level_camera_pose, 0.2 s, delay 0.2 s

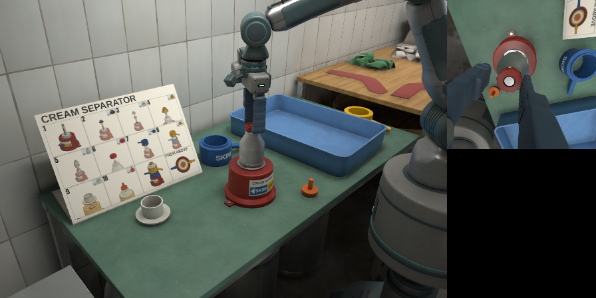R 77 413 925, -1 100 1, -27 -1 96, 50. Base. Camera 637, 0 47 88, 100 0 0
R519603481499600501473499596050 B500500500

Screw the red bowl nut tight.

R516603480499600500424499565050
